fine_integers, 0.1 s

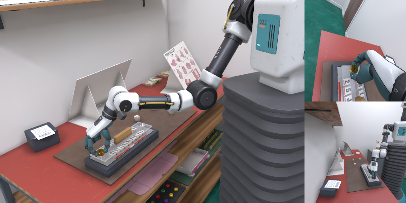R 592 -236 87, -1 1 -100, 100 1 -1, 22, tips 14 30 124, 24 65 125, 6 67 125, -10 43 56, -22 42 51. Base. Camera 641 618 637, -28 -87 -40, -94 33 -7
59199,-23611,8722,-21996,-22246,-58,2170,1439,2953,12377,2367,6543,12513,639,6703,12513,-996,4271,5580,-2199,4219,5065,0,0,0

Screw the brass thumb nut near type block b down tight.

59216,-23586,8840,-26367,-17007,135,672,1692,4231,12072,2331,5956,12402,554,5891,12210,-1000,4355,5583,-2163,4220,5051,-15,2,-3
